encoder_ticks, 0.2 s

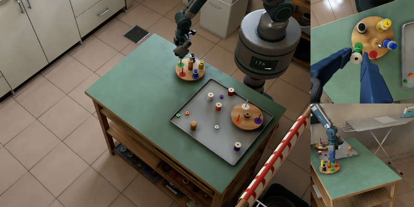R joints 63 36 109 0 35 -5, 266 -461 944, 0 1 -100, 85 53 0, 29. Torso joints 247. Base. Camera 1568 -210 2331, -55 -18 -81, -26 96 -4
2764,2457,3291,2052,2447,1989,29,247,0,0,2048

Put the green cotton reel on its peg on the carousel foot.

2765,2466,3293,2052,2436,1989,19,247,0,0,2048
